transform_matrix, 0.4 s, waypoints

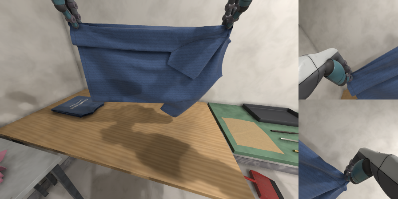R 757 -315 579, 57 -9 -81, 82 8 57, 0, tips 21 47 154, 30 64 155, 6 61 155. L 746 286 577, 57 0 -82, -82 -1 -57, 0, tips 23 -46 153, 30 -64 155, 6 -60 153. Base. Head 0 28. Camera 266 0 489, 88 0 -47, 0 -100 0
right matrix: -0.017 0.820 0.572 0.757 0.992 0.085 -0.093 -0.315 -0.125 0.566 -0.815 0.579; gripper: 0.000; thumb: 0.021 0.047 0.154; index: 0.030 0.064 0.155; middle: 0.006 0.061 0.155
left matrix: 0.013 -0.823 0.568 0.746 -1.000 -0.013 0.004 0.286 0.004 -0.568 -0.823 0.577; gripper: 0.000; thumb: 0.023 -0.046 0.153; index: 0.030 -0.064 0.155; middle: 0.006 -0.060 0.153
base: 0.000 0.000 0.000
head: -0.001 0.488

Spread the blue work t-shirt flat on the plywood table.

right matrix: -0.014 0.821 0.571 0.758 0.992 0.083 -0.094 -0.315 -0.124 0.565 -0.816 0.579; thumb: 0.023 0.065 0.148; index: 0.029 0.052 0.151; middle: 0.007 0.055 0.152
left matrix: 0.012 -0.822 0.569 0.746 -1.000 -0.012 0.005 0.285 0.003 -0.569 -0.822 0.578; thumb: 0.025 -0.076 0.141; index: 0.029 -0.041 0.145; middle: 0.007 -0.054 0.149
base: 0.021 0.061 -0.079
